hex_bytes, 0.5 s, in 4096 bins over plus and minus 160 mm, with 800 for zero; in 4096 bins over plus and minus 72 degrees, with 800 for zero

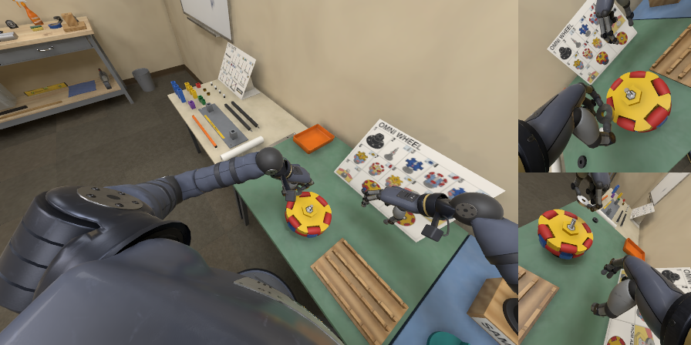R 389 541 229, 0 100 0, -57 0 82, 62, tips 15 8 124, 24 85 125, 6 85 125, -10 40 66, -21 39 60. L 131 545 307, 0 100 -1, -95 0 -32, 21, tips 17 -22 106, 17 -71 108, 6 -45 63, -10 -43 56, -22 -42 51. Base. Camera 1521, 0 81 58, 100 0 0

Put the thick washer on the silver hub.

8008008008008008005AA800800800800800800800800800800800800800800800AB169789E8027FD7F5F1F800800800800800800800800800800800800800800800800800800
